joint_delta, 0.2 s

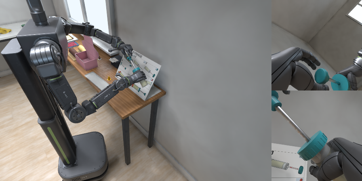R joints 6 17 -25 104 -13 -15 61, 568 -64 1104, 63 56 -54, 72 -17 67, 0, tips 14 30 102, 18 47 103, 4 35 98, -10 41 100, -23 54 91. L joints 58 51 -77 106 -1 19 63, 504 23 1210, 31 -75 -59, -12 58 -80, 44, tips 13 -11 105, 20 -68 105, 5 -67 105, -9 -34 56, -18 -33 50. Torso joints 929. Base. Camera 283 -918 1725, 21 74 -64, 96 -27 0

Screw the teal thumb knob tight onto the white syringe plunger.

R500501499501501497500500t501521492i500491497m500499499r500499500l500499500 L295475700640623160589501t500499500i500500500r500500500l500500500 B500500500
